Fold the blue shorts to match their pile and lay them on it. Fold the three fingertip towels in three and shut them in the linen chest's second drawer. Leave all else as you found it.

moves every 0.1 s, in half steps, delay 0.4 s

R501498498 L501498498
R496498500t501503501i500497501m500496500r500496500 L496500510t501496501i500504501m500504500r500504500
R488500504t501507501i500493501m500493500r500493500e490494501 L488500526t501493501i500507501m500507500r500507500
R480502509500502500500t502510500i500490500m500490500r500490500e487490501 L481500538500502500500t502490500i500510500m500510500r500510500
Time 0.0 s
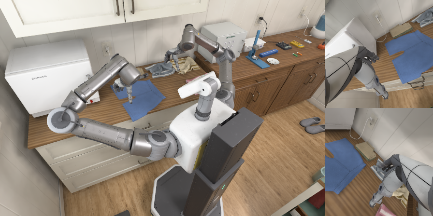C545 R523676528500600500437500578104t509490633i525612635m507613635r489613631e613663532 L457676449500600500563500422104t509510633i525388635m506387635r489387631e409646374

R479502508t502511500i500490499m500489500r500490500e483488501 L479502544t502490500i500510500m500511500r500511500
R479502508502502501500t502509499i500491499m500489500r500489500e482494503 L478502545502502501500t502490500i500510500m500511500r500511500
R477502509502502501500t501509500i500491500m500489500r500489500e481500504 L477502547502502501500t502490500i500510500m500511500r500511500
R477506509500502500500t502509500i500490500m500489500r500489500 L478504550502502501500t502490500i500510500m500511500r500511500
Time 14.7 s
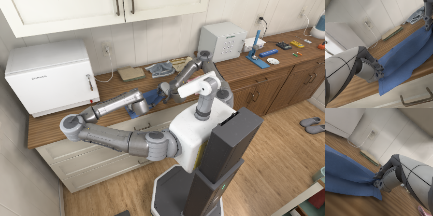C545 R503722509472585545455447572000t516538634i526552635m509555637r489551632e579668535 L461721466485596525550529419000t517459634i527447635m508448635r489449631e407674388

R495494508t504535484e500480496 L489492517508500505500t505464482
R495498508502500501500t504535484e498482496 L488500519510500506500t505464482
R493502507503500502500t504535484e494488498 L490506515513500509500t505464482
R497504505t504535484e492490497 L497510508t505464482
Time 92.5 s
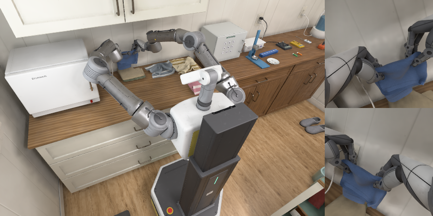C545 R451684587444580521453448571004t516535636i524554636m507557636r489552631e551623506 L426684575502582558540552425004t516464635i526446636m506442637r489448632e429631443

R498520511t503522493 L495520511t502479493e508522524
R501526506t503522493 L498526506t502479493e504522519
R504524500t503522493 L503526499t502479493e502518515
R507522497t503522493 L506524494t502479493e501514510
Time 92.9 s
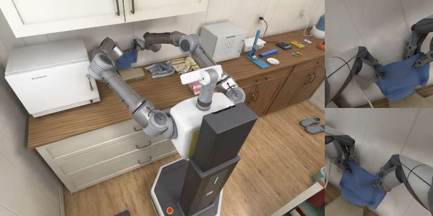C545 R449685591444580521452448571004t516535636i524554636m507557636r489552631e546627505 L424685579499584554546548425004t516464635i526446636m506442637r489448632e433631449

R508520491t503522493 L508522488t502479493e498510506
R509518489t503522493 L508518488499498502500t502479493
R507510493t503522493 L505508492t502479493
Rt503522493 Lt502479493
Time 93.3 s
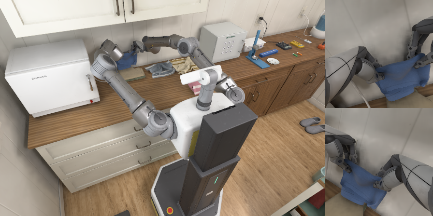C545 R448691593444580521452448571004t516535636i524554636m507557636r489552631e546632508 L423691581500585553547547425004t516464635i526446636m506442637r489448632e434634452

Rt503522493 Lt502479493
Rt503522493 Lt502479493
Rt503522493 Lt502479493
R507498497t503522493 L505500496t502479493
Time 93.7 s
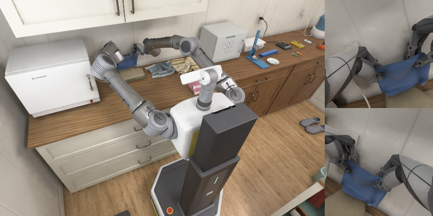C545 R449695592444580521453448571004t516535636i524554636m507557636r489552631e548633510 L424695580499585553547547425004t516464635i526446636m506442637r489448632e434634452

R508506495t503522493 L506508494t502479493
R508514491t503522493 L506514490t502479493
R509518489t503522493 L509520487t502479493
R510520488t503522493 L510522485t502479493
R512522484t503522493 L510522485t502479493
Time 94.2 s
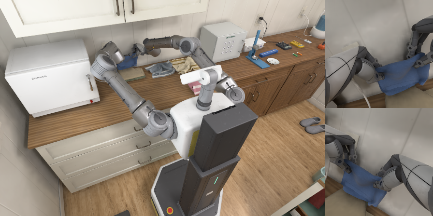C545 R449696591444580521452448571004t516535636i524554636m507557636r489552631e549633511 L424696579499585553547547425004t516464635i526446636m506442637r489448632e433634452

R512522484t503522493e528520530 L511522483t502479493
R511522483t503522493e531526534 L512520481t502479493
R514520483t503522493 L510522480t502479493
R514520483t503522493 L510520480t502479493
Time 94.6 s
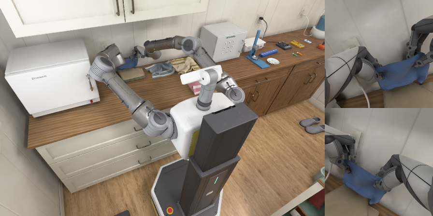C545 R450700589444580521453448571004t516535636i524554636m507557636r489552631e553633515 L425701577499585553547547425004t516464635i526446636m506442637r489448632e431636451

R512518481t503522493 L510518480t502479493
R511516483t503522493 L509516482t502479493
R511512486t503522493 L509512487t502479493
R508506491t503522493 L505506492t502479493
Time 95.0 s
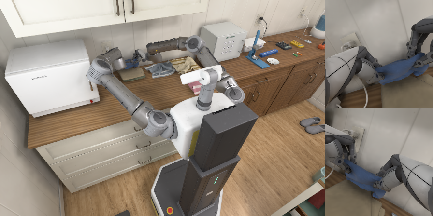C545 R452705585444580521453448571004t516535636i524554636m507557636r489552631e559636520 L427705574499585553547547425004t516464635i526446636m506442637r489448632e429638449

Rt503522493 L503500495t502479493
Rt503522493 Lt502479493
Rt503522493 Lt502479493
R504498498t503522493 L504500498t502479493
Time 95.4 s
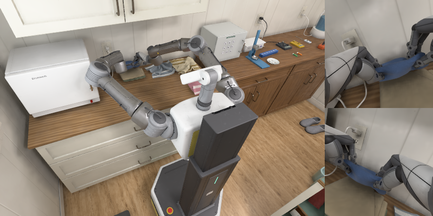C545 R454708582444580521453448571004t516535636i524554636m507557636r489552631e562638523 L428708570499585553547547425004t516464635i526446636m506442637r489448632e426641447

R507504493t503522493 L505504492t502479493
R511510486t503522493 L509510487t502479493
R512512481t503522493 L512514481t502479493
R513512480t503522493 L511514479t502479493
R515514476t503522493 L512514477t502479493
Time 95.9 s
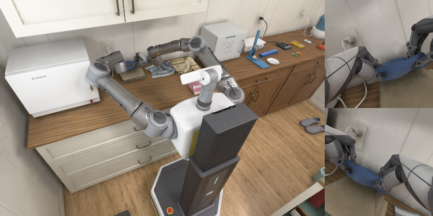C545 R454709582444580521452448571004t516535636i524554636m507557636r489552631e563638523 L429709570499585553547547425004t516464635i526446636m506442637r489448632e426641447

R516516475t503522493 L513514475t502479493
R515514476497498498500t503522493 L514514474498502499500t502479493
R513512475494496494500t503522493 L513512475495502497500t502479493
R513510475494496494500t503522493 L513510475492502497500t502479493
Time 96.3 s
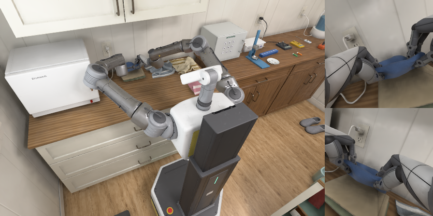C545 R456712578444580521452448571004t516535636i524554636m507557636r489552631e566639525 L431712566499585553547547425004t516464635i526446636m506442637r489448632e424643445

R515510476494498494500t503522493 L513508475492502497500t502479493
R513508480494498494500t503522493 L511508479492502497500t502479493
R512506481494498494500t503522493 L509508482492502497500t502479493e505492503
R508504488496498495500t503522493 L508504488t502479493e507492504
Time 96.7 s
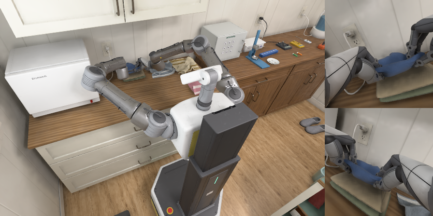C545 R458716572446582518450452572004t516535636i524554636m507557636r489552631e568638526 L433716560501587550547544424004t516464635i526446636m506442637r489448632e421643441

Rt503522493 Lt502479493e504498505
R504502498t503522493 Lt502479493
Rt503522493 L501502498t502479493
Rt503522493 Lt502479493
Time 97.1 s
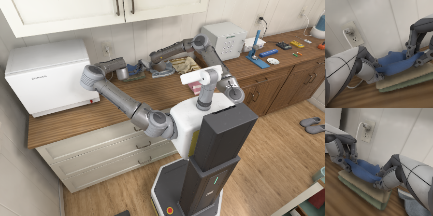C545 R460717569449585515447456573005t516535636i524554636m507557636r489552632e568636525 L435717557503588547547540421004t516464635i526446636m506442637r489448632e421642440

Rt503522493 Lt502479493
R505502496t503522493 L502500497t502479493
R505500492t503522493 L504498493t502479493
R508496488t503522493 L506496490t502479493
R508496488t503522493 L505496489t502479493
R508496488t503522493 L505496489t502479493
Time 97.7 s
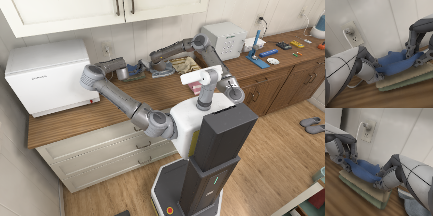C545 R460717568449585514447456572005t516535636i524554636m507557636r489553632e568635524 L435717556503589546547540421004t516464635i526446636m506442637r489448632e421641440

R506494490t503522493 L506494490t502479493
R507494493t503522493 L505494492t502479493
Rt503522493 Lt502479493
Rt503522493 Lt502479493
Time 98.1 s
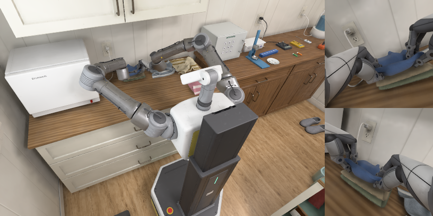C545 R461717566450585514447456573004t516535636i524554636m507557636r489552632e569634524 L436717554503589546547539421004t516464635i526446636m506442637r489448632e421640438

Rt503522493 Lt502479493
Rt503522493 Lt502479493
Rt502519494i499493497m500496497r500502500 Lt502482495i497506498m500505497r500498500
Rt500505497i501507500m500507499r500509500 Lt500495498i499492501m500494499r500492500
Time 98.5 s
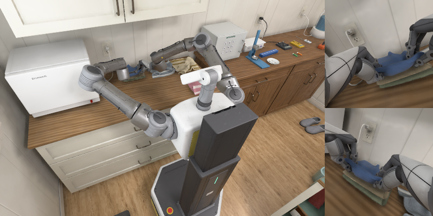C545 R462716565450585514447456573004t516535636i524554636m507557636r489552632e569634524 L437716553503589546547539421004t516464635i526446636m506442637r489448632e421640438

Rt498490498i501520501m500515499r500520501 Lt498510499i500479501m500485499r500472502
Rt498484499i500523500m499519500r500523500 Lt498516499i500475500m500481499r500473500
Rt497482500i499522499m499515500r500516500 Lt497518499i499479498m500485499r500479499
Rt499491500i499511499m500511500r500510499 Lt499509499i499488498m500489499r500493498
Rr500506500 Lm500495500
Li500499500
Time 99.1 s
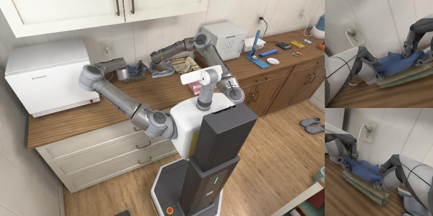C545 R462716565450585514447457573018t516532634i525566636m507567635r489566632e569633524 L436716553503589546547539421018t516467635i526435638m506433636r489431633e421640438

Rt500501500
Rr500501500
hold
hold
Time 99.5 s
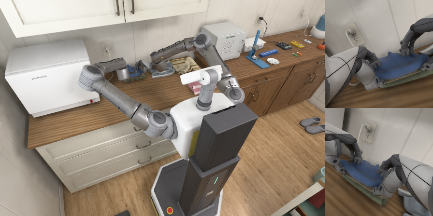C545 R462716565450585514447457573046t513519634i525581635m507581635r489580632e570633524 L436716553503589546547539421046t514480634i525418635m506419635r489418631e421640438

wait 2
R504498493498500496500 L505498496497500501500
R508496488494498491500 L508496488491502499500
R510494480492498486500 L510492480487504499500
R512492477494498484500 L512490477484504499500
R517488477492500486500 L513490475484504499500e521464504
R520490477494500487500 L512490474487504499500e518468502
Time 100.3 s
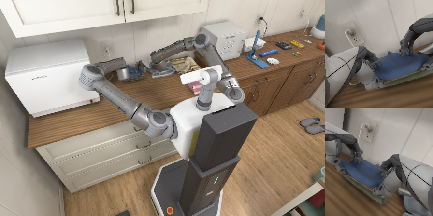C545 R462716564452587512445460573045t514520634i525581635m507582635r489582632e568631522 L437717552504590543547537420046t514480634i525418636m506419635r489418631e421638438

R521492475497500486500 L513490473487504501500e512474496
R522492473496502483500 L512490470486504500500
R525492476497504486500e446470425 L511492471486502500500
R519490481499502490500e496488483 L507492478490502501500
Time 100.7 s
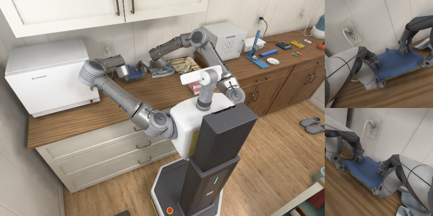C545 R465715560461592507441469575045t514520634i525582635m507582635r489582632e562622514 L439715547505594534545528415046t514480634i525418636m506419635r489418631e424632437

R515494491497500493500e522500521 L510492488493502500500
R513494491499500494500e530504531 L509494489494502501500
R515494481499502494500e542504539 L505492482496502502500
R518486479499502494500e539498527 L505486477496502502500
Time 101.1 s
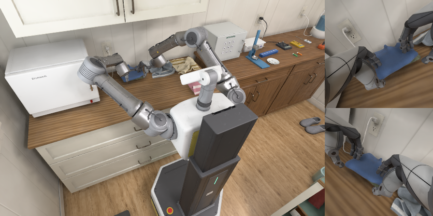C545 R469713554471596506440477576045t514520634i525581635m507582635r489582632e554613500 L441713540506597524543520412046t514480634i525418636m506419635r489418631e426626434

R523482479499502494500e538496522 L505478477
R526480481500504496500e540496526 L508478477497502501500
R526478486500504496500e544498528 L507476478496502502500
R525476490500504496500e542500527 L505474482
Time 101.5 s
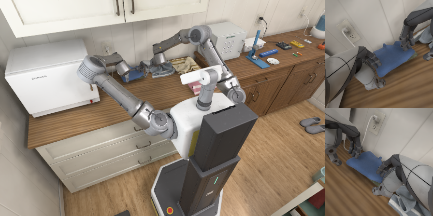C545 R472712552475597505439480577045t514520634i525582635m507582635r489582632e558612502 L441712538505598521541517411046t514480634i525418636m506419635r489418631e426625432

R526476493500502496500e545504526 L505474482496502502500
R525472494500502496500e545506526 L505472482
R525472494499502494500e542506527 L502470485499502502500
R525470497499502494500e540508526 L501468487499502502500
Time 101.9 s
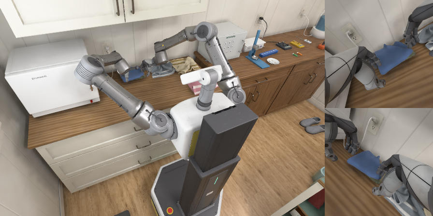C545 R477707549479598506441482579045t514520634i525582635m507582635r489582632e569609506 L442707533504598519540516410046t514480634i525418636m506419635r489418631e426621427

R523470501499504497500e536506518 L500470488
R522472502499504497500e527500510 L500472488496500502500
R519472500500502496500 L501472491
R518472502 L502472494499502502500
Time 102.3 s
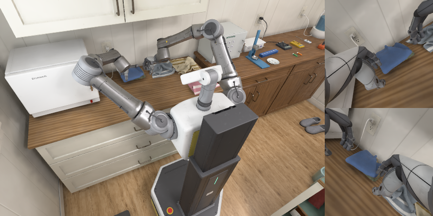C545 R482701548483598507441484580045t514520634i525582635m507582635r489582632e576608509 L442701530503598518539515409046t514480634i525418636m506419635r489418631e425620423

R513482501 L500482496
R506492502 L501490498
hold
hold
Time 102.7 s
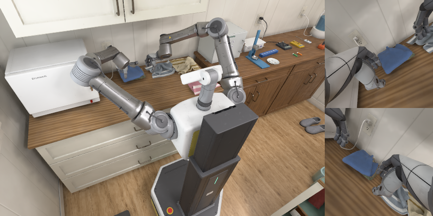C545 R486695549486599507443486581045t514520634i525582635m507582635r489582632e583607511 L442696528502599516538514409046t514480634i525418636m506419635r489418631e425618419

hold
hold
hold
L504498500
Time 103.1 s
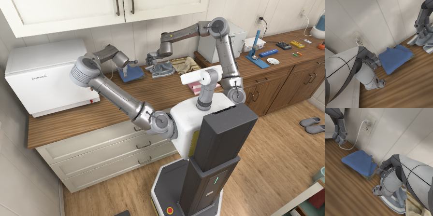C545 R487694549486599507443486581045t514520634i525582635m507582635r489582632e585607511 L442694527502599516538514408046t514480634i525418636m506419635r489418631e425618418

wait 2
L504498512497498501500
L508500529496498502500
L509504539496498502500
L507506540494496501500
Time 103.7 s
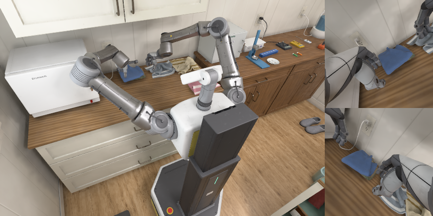C545 R487694549486599507443486581045t514520634i525582635m507582635r489582632e585607511 L442694528502599516538514408046t514480634i525418636m506419635r489418631e425618418

L506508542494496501500
L508510543496496502500
L510510544496496502500
L509512546494496501500e526514559
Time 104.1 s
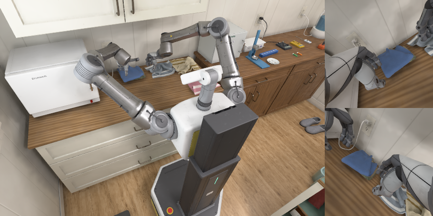C545 R487694549486599507443486581045t514520634i525582635m507582635r489582632e585607511 L443695534501599513539511409046t514480634i525418636m506419635r489418631e427618424

L506514546493496503500
L506516546495496504500
L508518548497496501500
L507520549498496499500
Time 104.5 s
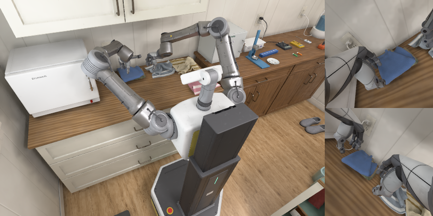C545 R487694549486599507443486581045t514520634i525582635m507582635r489582632e585607511 L444698545499600507542507410046t514480634i525418636m506419635r489418631e433620439

L503526547497496498500
L505528544497496498500
L503528535498496499500
L504530524498496499500
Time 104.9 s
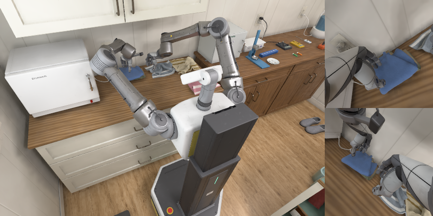C545 R487694549486599507443486581045t514520634i525582635m507582635r489582632e585607511 L445702555499600503545504411046t514480634i525418636m506419635r489418631e437624448

L502532511
L501532506
L502534501
L503532499
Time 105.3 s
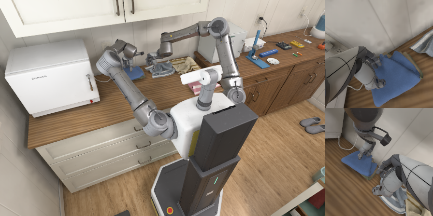C545 R487694549486599507443486581045t514520634i525582635m507582635r489582632e585607511 L445709564500600500548500412046t514480634i525418636m506419635r489418631e441633459

L501518498
L501506498
Lt500499501
Lm500499500
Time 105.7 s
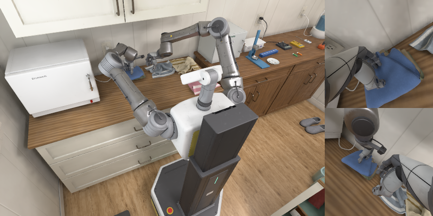C545 R487694549486599507443486581045t514520634i525582635m507582635r489582632e585607511 L445716565501600500548500412046t514480634i525418636m506419635r489418631e441636461

hold
L501502498
L499502502
L498502506500504500500
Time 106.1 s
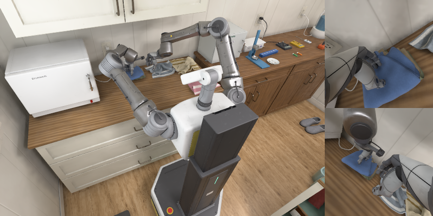C545 R487694549486599507443486581045t514520634i525582635m507582635r489582632e585607511 L445717566500600500548500412045t514480634i525419636m506419635r489418631e441637462

L497502508m500498501
R501498498 L496502510500504500500
L498502511500506500500
L496502510500506500500t500498499
L496502510500506500500
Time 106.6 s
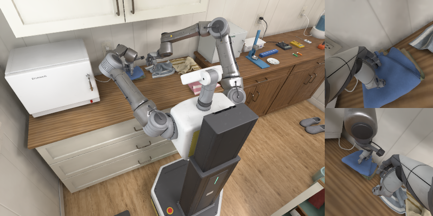C545 R487694549486599507443486581045t514520634i525582635m507582635r489582632e585607511 L445718566500600500547500412045t513480635i525420635m506419635r489418631e441638462

L496502510500506500500i501498500
L498502511500506500500
L498500511t500498500
L497500508502504501500t500497500m501499501
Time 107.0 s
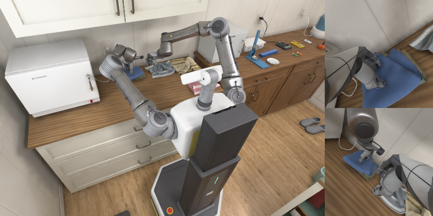C545 R487694549486599507443486581045t514520634i525582635m507582635r489582632e585607511 L444718569501600500543500410046t513481634i525420635m506419635r489418631e441642463

L498500506
Li500499500
Lm500499500
Li499499500
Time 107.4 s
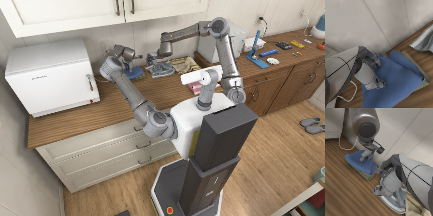C545 R487694549486599507443486581045t514520634i525582635m507582635r489582632e585607511 L443718571500600500540500408046t513481634i525419635m506418635r489418631e441644465

Lt501497500
hold
R504498498 L501494498
R509496496 L502476497
R515492495 L503460495i500501500m499499500
R519492493 L506452490m500501499e504478493
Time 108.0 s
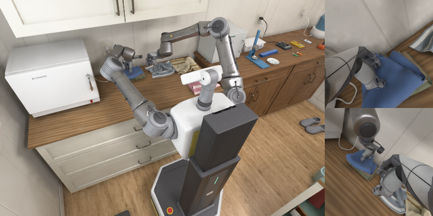C545 R487694549486599507443486581045t514520634i525582635m507582635r489582632e585607511 L443718572500600500539500408046t514480634i525418635m507418636r489418631e441645465

R524492489499502497500 L508452484t500501500e504474490
R531492489 L508454477502500501500t500502500m500501500
R537494486499502497500 L512458467503500502500
R544494483500502496500 L516460456
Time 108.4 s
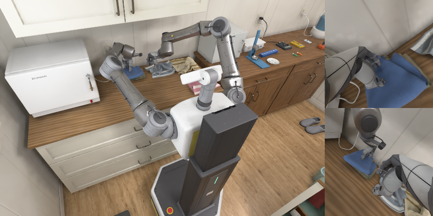C545 R489693549486599507443486581045t514520634i525582635m507582635r489582632e587606510 L443712572500600500539500408044t514478634i525418635m506417636r489418631e441642464

R550496482499504494500 L518460445503500502500
R551496480 L520464439
R552498478498502496500e539498501 L520472439502502501500
R552498481499502494500e542504508 L522480440
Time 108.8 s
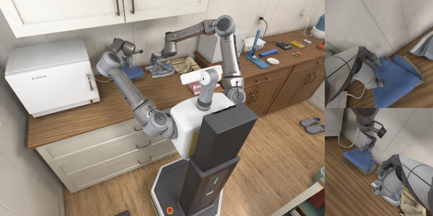C545 R496692546488599507444487582045t514520634i525582635m507582635r489582632e592603509 L445703566499600502539503408045t514479634i525419635m506419636r489418631e440634459

R550498482499504494500e539502506 L522482443500504500500
R548498483e536498499 L522484443
R547500482498502496500 L520486442498504499500
R548500481498502496500 L522488443498506499500
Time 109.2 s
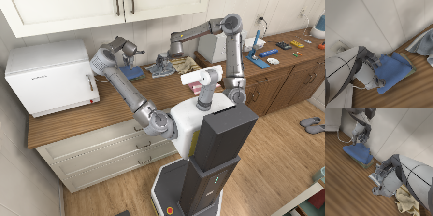C545 R507691542490599506445489583045t514520634i525581635m507582635r489582632e600600507 L449696553498600505538505408045t514480634i525419635m506419636r489418631e437624448

R547498482499502497500e542510505 L524488444e495482463
R544498483499502497500e543516511 L524490444498504499500e498480466
R543500485498504496500e536512506 L523492448
R539498487e530504498 L521494449499504502500
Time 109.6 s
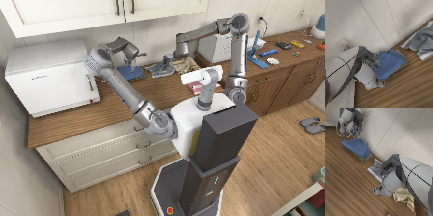C545 R518691538493600506447492584045t514520634i525582635m507582635r489582632e609600506 L454693541498600506536506407045t514480634i525419635m506419636r489418631e435617438

R535498487499502497500 L520496451499504502500
R533498485499502497500 L519496455498504499500
R528500489 L518498464
R515500495499500497500 L509498482
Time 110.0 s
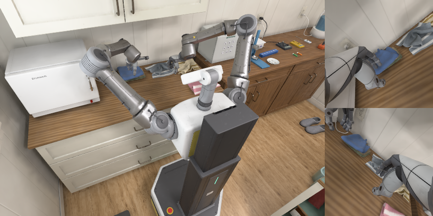C545 R527691535495600505448493585045t514520634i525582635m507582635r489582632e619601506 L458692529498600506533506406045t514480634i525419635m506419636r489418631e433613428

L503498495
hold
hold
hold
